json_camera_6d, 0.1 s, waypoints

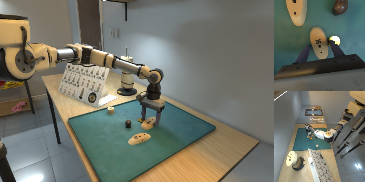R 65 146 773, -9 95 30, -79 -25 56, 68. Base. Camera 447, 2 -93 -37
{"arm": {"position": [0.065, 0.146, 0.773], "rotation": [-0.607, 0.187, -0.773, -0.790, -0.247, 0.561], "gripper": 0.068}, "base": [0.000, 0.000, 0.000]}

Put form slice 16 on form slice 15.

{"arm": {"position": [0.075, 0.150, 0.766], "rotation": [-0.612, 0.277, -0.741, -0.791, -0.238, 0.564], "gripper": 0.065}, "base": [0.000, 0.000, -0.001]}
